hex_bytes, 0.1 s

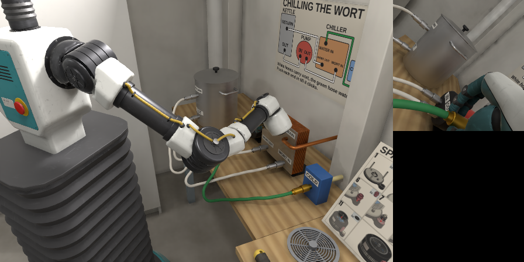R 202 563 962, 2 87 50, -20 -49 85, 18, tips 13 29 124, 23 61 126, 5 63 125, -10 43 56, -22 42 51. Base. Camera 726, -3 51 86, 100 5 0

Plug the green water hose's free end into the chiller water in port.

8377FC8007E77D178FC8B7FE7D98027F8824804800825805800800800800800800800800800
